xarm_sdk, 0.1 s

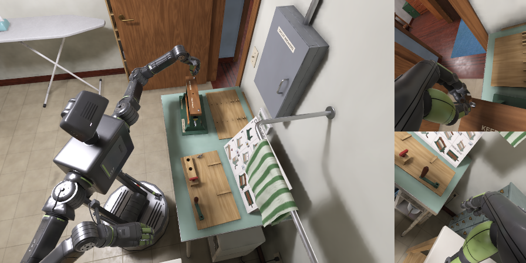R 340 -257 292, 1 0 -100, 82 57 1, 96, tips 15 -12 123, 21 106 124, 4 106 125, -13 107 122, -28 104 102. L 215 732 243, 0 0 -100, -42 -91 0, 7, tips 15 -35 125, 24 -55 125, 7 -58 126, -10 -43 56, -22 -42 51. Base. Camera 595 -357 1212, -17 56 -81, 94 34 3
right.set_servo_cartesian([339.6, -257.4, 292.2, 179.6, 0.3, 124.9])
right.set_gripper_position(850)
right.move_thumb(14.9, -12.1, 123.1)
right.move_index(21.1, 105.7, 124.2)
right.move_middle(4.0, 106.3, 125.3)
right.move_ring(-12.5, 106.7, 121.6)
right.move_little(-28.1, 104.4, 102.2)
left.set_servo_cartesian([215.4, 731.6, 242.6, -179.9, -0.1, -24.6])
left.set_gripper_position(60)
left.move_thumb(15.0, -34.9, 124.8)
left.move_index(23.9, -55.2, 125.5)
left.move_middle(6.6, -58.1, 125.9)
left.move_ring(-10.0, -43.0, 56.0)
left.move_little(-21.7, -41.7, 51.3)
base.move(0.0, 0.0, 0.0)

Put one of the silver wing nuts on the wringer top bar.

right.set_servo_cartesian([339.5, -257.2, 292.2, 179.5, 0.2, 124.9])
left.set_servo_cartesian([216.0, 730.8, 242.1, -179.9, -0.1, -24.7])
left.set_gripper_position(0)
left.move_thumb(15.2, -48.4, 120.7)
left.move_index(22.8, -51.2, 124.1)
left.move_middle(5.9, -49.0, 121.7)
left.move_ring(-10.1, -43.2, 55.7)
left.move_little(-21.2, -40.9, 52.2)
base.move(-0.1, -0.2, 0.0)
